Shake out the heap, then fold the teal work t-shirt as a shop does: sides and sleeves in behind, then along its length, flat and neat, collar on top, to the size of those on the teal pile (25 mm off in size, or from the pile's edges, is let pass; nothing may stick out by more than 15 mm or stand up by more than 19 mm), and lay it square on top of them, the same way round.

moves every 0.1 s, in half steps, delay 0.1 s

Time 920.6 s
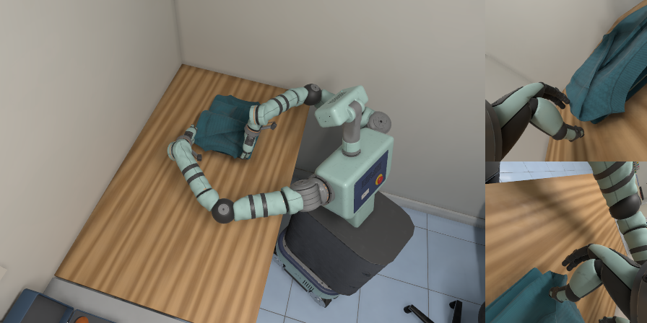C556 R523790465485591539476535409047t512510604i518569606m503569606e591752512 L464794482497589546478545413052t512493605i518428605m503428606e504780387

R504514501 L504510513i500498500m500498500
R504516504 L509512511t500504500i500496500m500496500
R506516506 L509514511t500503500
R504516504 L506514511
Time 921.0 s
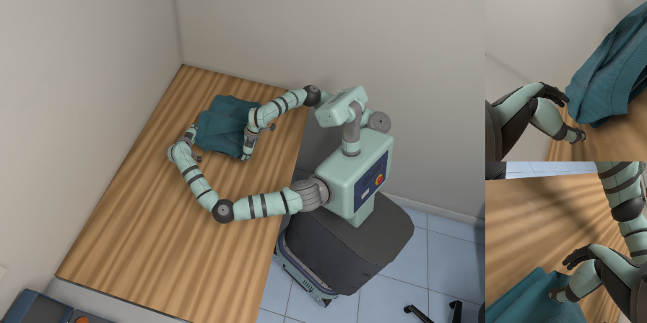C556 R523794466485591540477536410048t512509604i518570606m503570605e591754513 L465798485498588548478547414059t512496605i518425606m503425606e504783389

R503514503 L504512510
R504508501 L506506506
hold
hold
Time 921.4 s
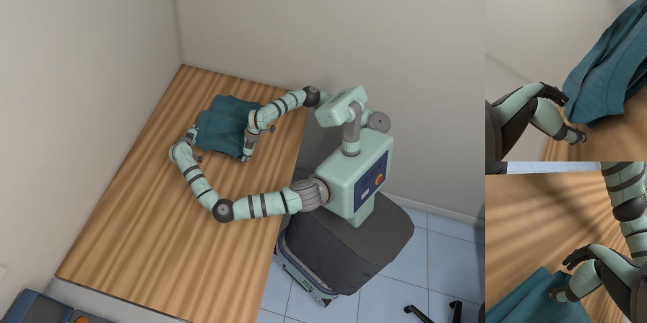C556 R523797466485591540476536410048t512509604i518570606m503570605e591756513 L465800487498588548478547414061t512497605i518424606m503424606e504784390

hold
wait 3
L504496501
hold
L503496500
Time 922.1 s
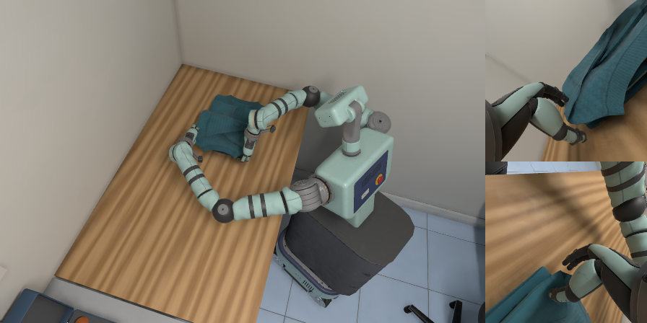C556 R523797466485591540476536410048t512509604i518570606m503570605e591756513 L465800487498588548478547414061t512497605i518424606m503424606e504784390

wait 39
Rt500501500m500499500 Lt500501500
R504498504i500499500 L503496503t500499500i500501500
R506498508t500502500i500498500m500498500 L503494506t501494500i499504500m500502499
R506498511t501506500i500497500 L504496507t500497500i500504500m500504500
R504496513t500502500i500498500m500498500 L504496504t500497500i500504500m500505500
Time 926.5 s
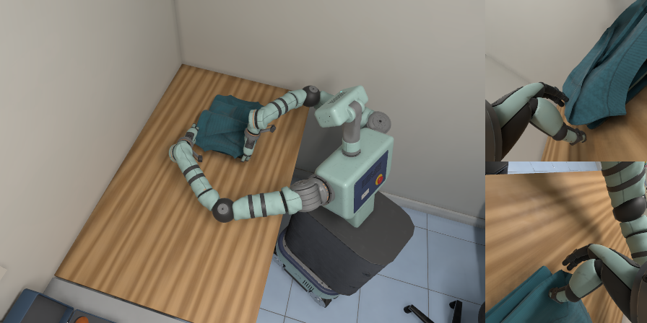C556 R524797467485591540477536410046t512510604i518569606m503569606e591756515 L465800488498588548478547414056t513495605i518426606m503425605e504784391

R504496510t500504500i500497500 L504494504i500501500m500501500
R506496508t500509499i500493499m500495499 Lt500492500i500505500m500502500
R506496508t500502500i500498500m500499500 L506492503t500497500i500502500m500502500
R504496507t501509499i500494499m500496499 L506492503t500495500i500504500m500504500
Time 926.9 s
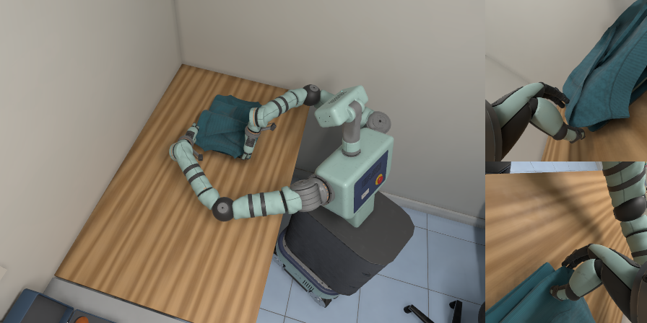C556 R524797469485591540476536410035t513517604i518563605m503565605e592756516 L465800488498588548478547414048t513490605i518430606m503428605e504784392

R506494506t501515497i499490498m500493499 L504490501t501488498i500510499m500507499e499496507
R506492503t501516496i499489497 L504486501t501480496i500515498m500509498e497492506
R504492501t500510498i500493499m500494499 L504486501t501481496i500514497m500510498
R503492500t500502500 L504486499t500490498i500508499
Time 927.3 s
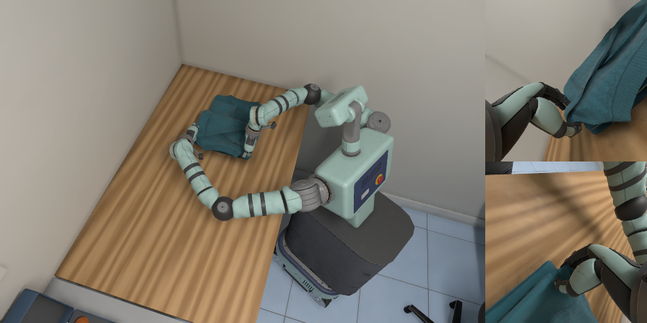C556 R524796470485591540477536410013t514531601i517553603m503559604e592756517 L466798489498588548478547414024t514476603i518442604m503437604e503782392

R503492500t500496501i500501501m500499500 L504484499t500500501i499500500m500502500
R504492499t499490502i500505501m500502501 L504484499t499509502i500494501m500498501
R503492500t499488503i500508502m500503502 L504486496t499514503i500491502m500495502
R503492500i500506501m500502501 L504486496t499510502i500494502m500497502
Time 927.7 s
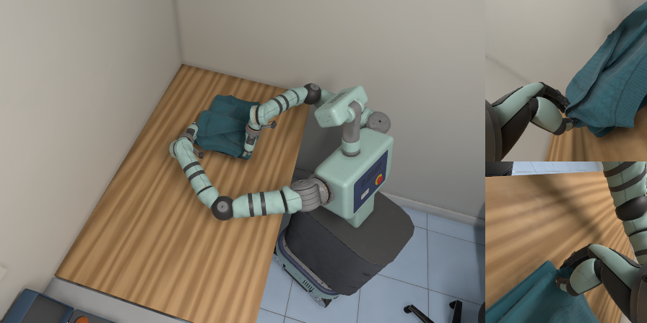C556 R524795470485591540476536410015t513528602i517554604m503558604e592756517 L466796489498588548478547414018t513473603i517444604m503441604e503781392

R503492497i500503501 L504486499t500506501i500497501m500499501
R503492497 L504486499
R503494500
L504494499
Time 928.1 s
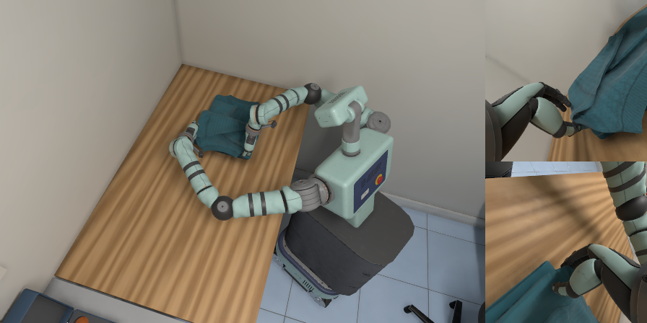C556 R524794470485591540476536410028t512519605i517560605m503560605e592755517 L466793488498588548478547414033t513483605i517438606m503438605e503780391

hold
hold
Rt500502500i500498500m500498500 L504498499t500499500i500501500
R503498497t500504500i500497500m500497500 L504498496t500494499i500504499m500502499
R501498496t500505499m500499500 L503496494t500497500i500503500m500503500
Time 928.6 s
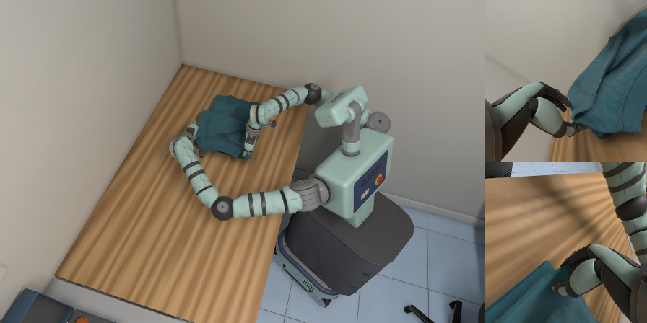C556 R524794470485591540477536410025t513521605i517558605m503558605e592755516 L466794488498588548478547414031t513482604i517439605m503438605e503780391

R501496496t501510498i500494499m500498499 L503496494t500498500i500502500m500501500
R503496497t500503500i500496500m500496500 L503498494t500493498i500505499m500503499
R503496497t500503499i500497499m500498499 Lt500497500i500504500m500504500
R504498496t500498501i500499501m500499501 L501498496t500497500i500504500m500505500
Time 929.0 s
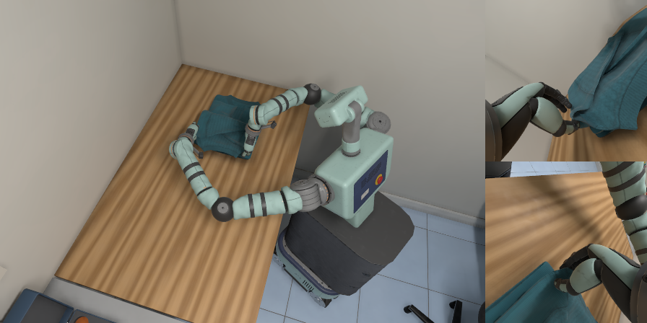C556 R524794469485591540476536410015t513526604i517554605m504555605e592755516 L466794487498588548478547414021t513476603i517444605m503442605e503780390

R503498494t500502500i500496500m500496500 L501498496t500499501i500503501
Rt500502501 L503498494t500498500i500504500m500505500
R503496497t500504500i500495500m500495500 L503498494t500497500i500505500m500505500
R503496497t500504500m500495500 Lt500497500i500505500m500505500
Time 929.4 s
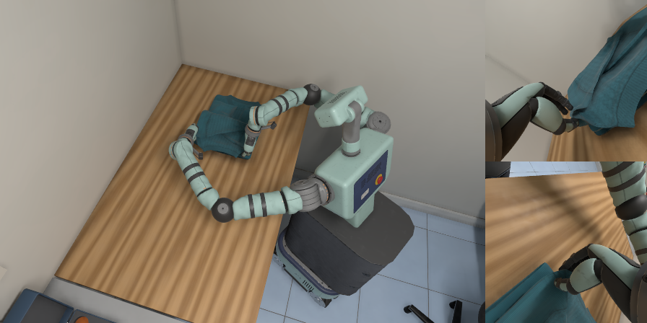C556 R524794468485591540476536410010t513528605i517550605m504551605e592755515 L466794486498588548478547414014t513475604i517448605m503447605e503781389

R501498496t500506498i500495498m500498499 L501496496t500497500i500505500m500505500
R501498496t501514495i500490496m500496498 L501498496t500497500i500506500m500505500
Rt502519492i499487494m500494497 L501498496t500497500i500506500m500505500
Ri499488495 L503496497t500497500i500506499m500505500
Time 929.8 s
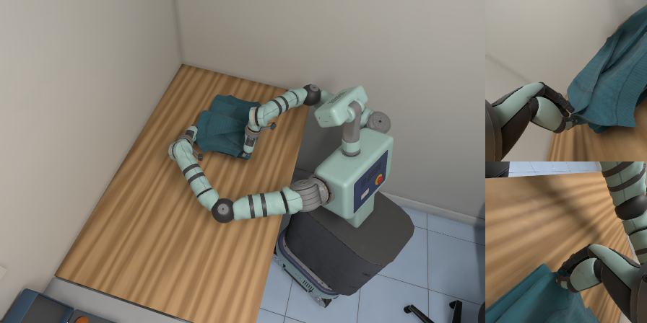C556 R524795468485591540476536410002t513532604i517547605m503548604e591755514 L466795485498588548478547414005t513472604i518454606m503453605e503781389

R504496499 Lt500496500i500507498m500505500
Lt500496500i500506498m500505500
Lt500495500m500505500
Lt500494500m500505500
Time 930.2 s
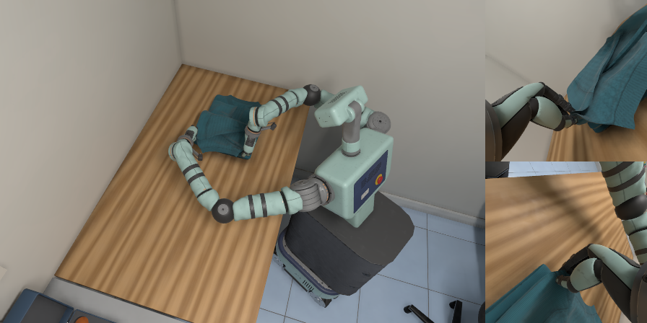C556 R524795467485591540476536410002t513532603i517547605m503547604e591755514 L466794485498588548478547414000t513470605i518457606m503459605e503781388

Lt500493500
Li499501499m500501499
Lt501487496i499508497m501503498
Lt502480492i498514495m501506497
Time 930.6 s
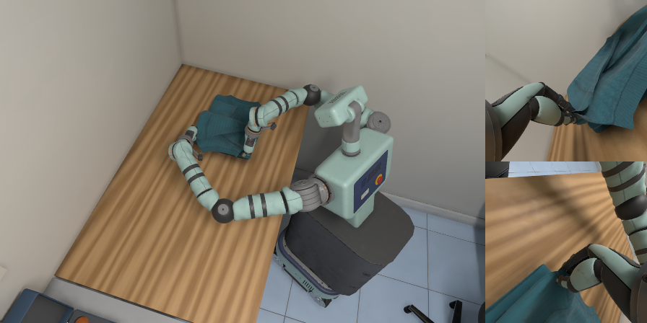C556 R524795467485591540476536410002t513532603i517547605m503547604e591755514 L466794485498588548478547414000t512467606i518455606m503462605e503781388

R503496500 L503494500t503476489i498518493m501507496
R504486501497500500500 L504486501497500500500
R506478503493502501500 L504478504494498503500
R504474504493504501500 L504474504493498504500
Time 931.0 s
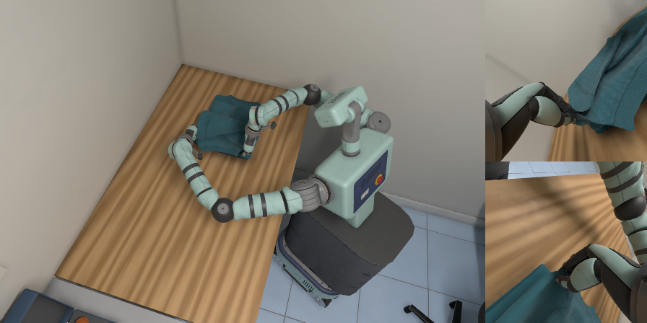C556 R524792468485592537476533409002t513532603i517547605m503547604e592754515 L466792485497589546478545413000t512468606i518457606m504464604e503779389

R504474504493504501500e506490506 L503472503490500504500
R506474503493502504500 L501472501490500504500
R506476503494502503500 L503474503493498504500
R504484501496502501500 L504484501
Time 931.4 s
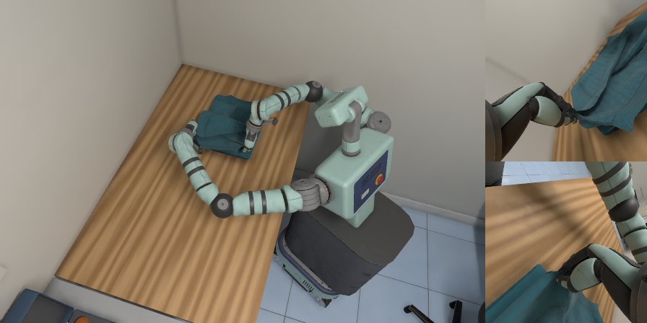C556 R524788468484593533473528408002t513533603i517547605m503547604e593752517 L466787486494591541477538410000t512468606i518457606m504464604e502774391

L503492500499500501500
hold
hold
hold
hold
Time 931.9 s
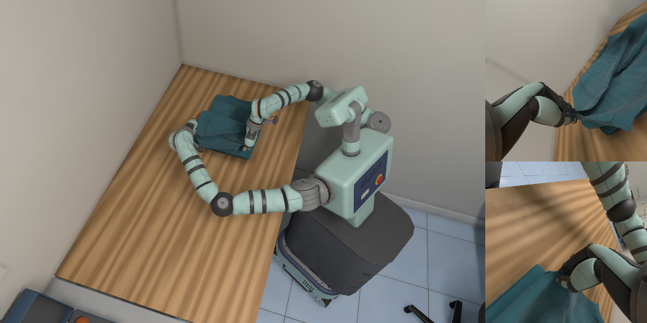C556 R524787468484593533473528408002t513533603i517547605m503547604e593752518 L465787486494591540477538410000t512468606i518457606m504464604e502774392

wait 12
R506480508494504500500 L504480510493498504500
R507464518487508501500 L504464518486494509500
R509458523486510503500 L507456521483492511500
R510458521486510503500 L507456521483494511500
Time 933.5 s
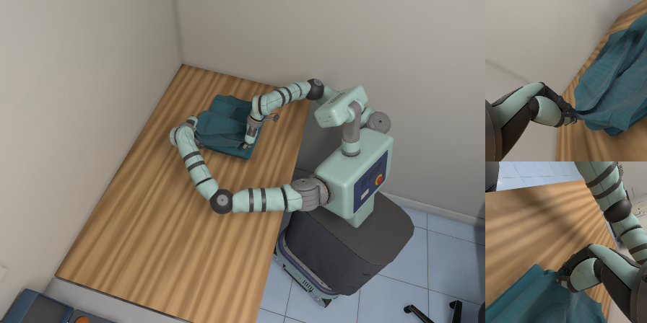C556 R524784470485595529470523408002t513533603i517547605m503547604e595751520 L465783488490593535478532408000t512468606i518457606m504464604e502771394

R510460524486510506500 L507458524487494510500
R509462528486512509500 L509462528487494510500
R511462531484514510500 L511460531487494510500
R513462530486512509500 L511462531490494510500
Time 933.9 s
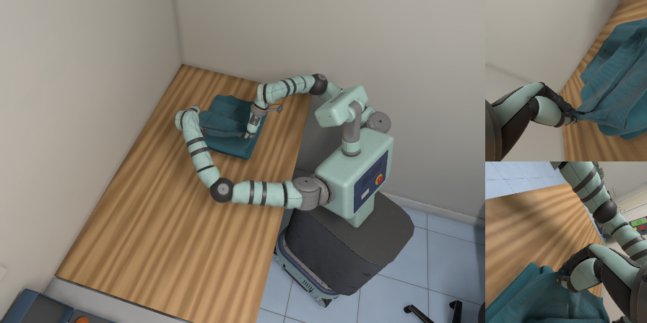C556 R526774476482597518460510409002t512533603i517547605m503547604e601749529 L466774494481596522481518404000t512468606i518457606m504464604e502762405

R509476517490506504500 L509474517494496506500
hold
hold
hold
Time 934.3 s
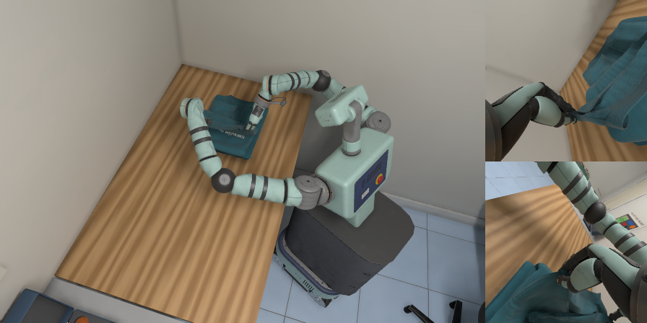C556 R527771479480597513456503410002t512533603i517547605m503547604e603750531 L467770497477596518483514403000t512468606i518457606m504464604e502760408

L504496501
hold
R504496501
hold
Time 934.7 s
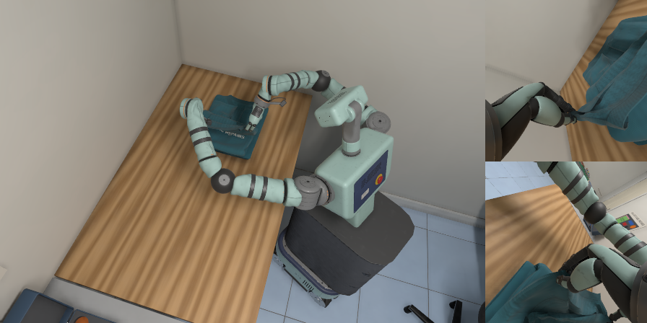C556 R527771479480597513456503410002t512533603i517547605m503547604e603750531 L467770497477596518483514403000t512468606i518457606m504464604e502760408

hold
hold
hold
R509486514499502501500 L506486514499500501500
R511476528 L507476530497500503500
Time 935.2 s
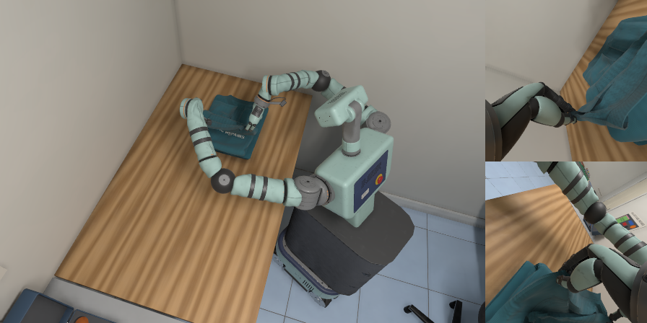C556 R527770480480597513456503410002t512533603i517547605m503547604e603750531 L467770497477596518483514403000t512468606i518457606m504464604e502760408

R514474534499502501500 L510472535499500504500
R513476530499502501500 L509476531499500504500
R509484517 L506482517
R504492504 L504490504
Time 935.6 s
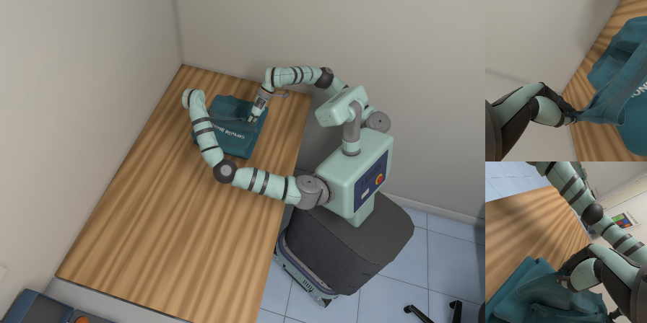C556 R529765487479597512454502411002t512533603i517547605m503547604e606748535 L468765505475595516482512402000t512468606i518457606m504464604e504756417

hold
hold
hold
R503496497 L501498496 B500500499
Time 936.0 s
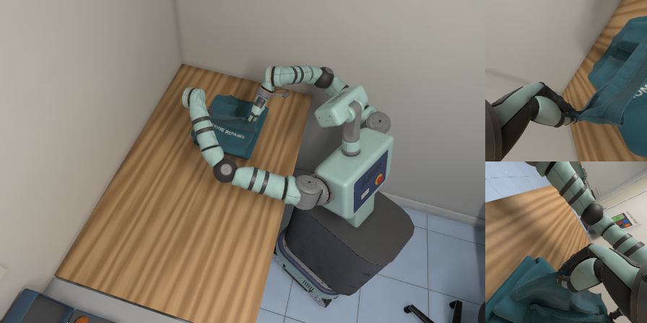C556 R529765486479597513454502411002t512533603i517547605m503547604e606748535 L468765505475595517482512402000t512468606i518457606m504464604e504756417

R499496493 L499498487500498500500 B500500496
R494498486500498500500 L494496477500496500500 B500500492
R491498480500494500500 L490494470500494500500 B500500489
R490496476500494500500 L487496465500494500500 B500499486
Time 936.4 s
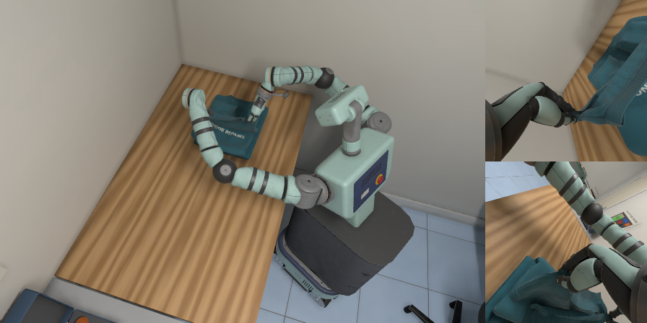C556 R529765486480597513454502411002t512533603i517547605m503547604e607748533 L468765504475595517483512402000t512468606i518457606m504464604e503756416

R488496472499494501500 L482498458500494500500e496498472 B500499483
R487496469499492501500 L483496454499494501500 B500500481
R487496467500492500500 L482494449500492500500 B500500480
R483498464502492501500 L478496446500490500500 B500499479
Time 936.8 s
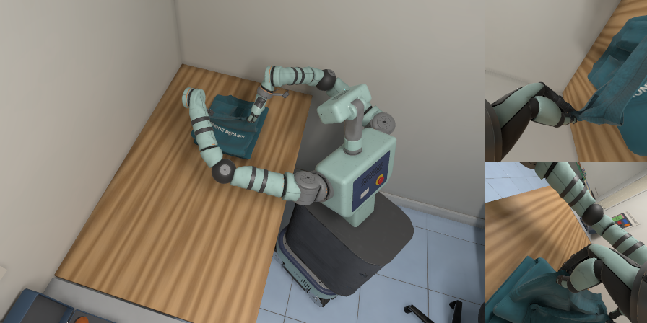C556 R529765486480597512454502411002t512533603i517547605m503547604e608747529 L468765504475595517482512402000t512468606i518457606m504464604e502756415

R483498465500492503500 L477496447500492500500 B500499479
R485496467499492502500 L481496448500492500500 B500500479
R486496469500492500500 L480496451500492500500 B500500480
R486496469500492500500 L482496454500494500500 B500499482
